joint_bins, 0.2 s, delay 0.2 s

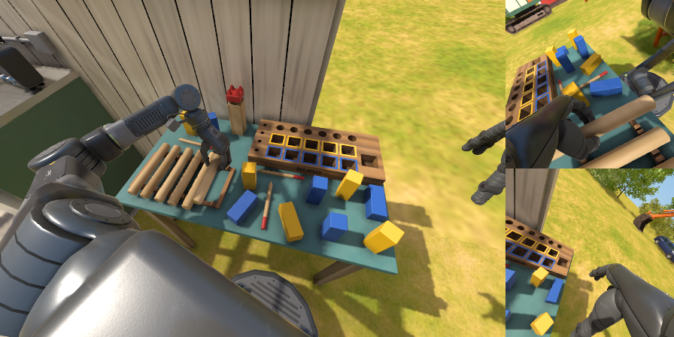R joints 84 46 -51 124 65 -108 63, 438 -182 333, 0 0 -100, 100 0 0, 96, tips 15 -12 123, 23 106 124, 6 106 125, -10 40 67, -21 39 60. L joints 27 67 -23 101 99 -90 -49, 347 362 103, -28 11 -95, -25 95 19, 25, tips 15 -27 124, 23 -67 125, 7 -67 125, -10 -40 59, -21 -39 54. Torso joints 261. Base. Head 31 50. Camera 90 40 602, 50 32 -80, 51 -86 -3

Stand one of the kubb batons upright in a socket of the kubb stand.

128 128 128 128 128 128 128 255 128 128 128 128 128 128 128 128 128 128 128 128 128 128 128 150 114 126 136 115 127 141 28 128 128 128 128 128 128 128 128 128 128 128 128 128 128 128 128 128 128 128 128 128
